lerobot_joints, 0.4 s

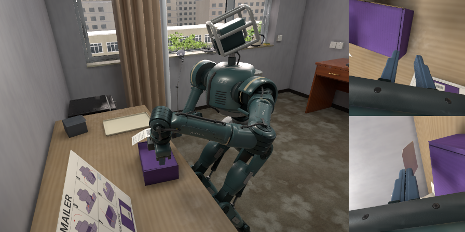R joints 30 -3 -66 110 -54 -96 -31, 464 21 944, 97 -21 -13, -13 3 -99, 0. L joints 86 49 -70 76 105 -99 18, 521 262 969, -8 -37 -93, 21 90 -37, 28. Torso joints 317. Base. Camera 719 863 1437, -35 -83 -43, -91 41 -4
{"right_j1.pos": 29.6, "right_j2.pos": -3.2, "right_j3.pos": -66.0, "right_j4.pos": 110.2, "right_j5.pos": -54.3, "right_j6.pos": -96.5, "right_j7.pos": -31.5, "right_grip.pos": 0, "left_j1.pos": 85.9, "left_j2.pos": 48.6, "left_j3.pos": -70.2, "left_j4.pos": 76.5, "left_j5.pos": 104.8, "left_j6.pos": -99.3, "left_j7.pos": 17.9, "left_grip.pos": 26, "t1.pos": 316.9, "forward.pos": 0.0, "left.pos": 0.0, "turn_left.pos": 0.0}

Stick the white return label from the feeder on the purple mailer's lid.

{"right_j1.pos": 29.9, "right_j2.pos": -12.8, "right_j3.pos": -72.9, "right_j4.pos": 101.9, "right_j5.pos": -58.5, "right_j6.pos": -101.8, "right_j7.pos": -28.4, "right_grip.pos": 0, "left_j1.pos": 85.9, "left_j2.pos": 48.6, "left_j3.pos": -70.2, "left_j4.pos": 76.5, "left_j5.pos": 104.8, "left_j6.pos": -99.2, "left_j7.pos": 17.9, "left_grip.pos": 26, "t1.pos": 317.6, "forward.pos": -0.1, "left.pos": 0.0, "turn_left.pos": 0.0}
